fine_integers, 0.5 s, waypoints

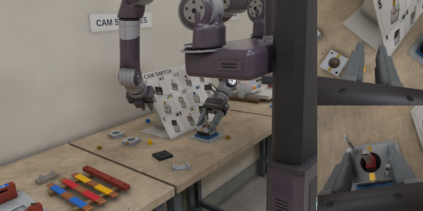R 254 -63 49, -1 77 -64, 100 1 0, 55. L 392 124 157, 39 -64 -66, -86 -52 -1, 21. Base. Camera -498 920 466, 70 -67 -25, -71 -70 -8
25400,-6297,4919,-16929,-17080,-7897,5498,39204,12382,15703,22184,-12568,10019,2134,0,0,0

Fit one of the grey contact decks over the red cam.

25397,-6218,4683,-16948,-17090,-7837,6600,39200,12434,15695,22170,-12556,10024,2134,-20,-2,1
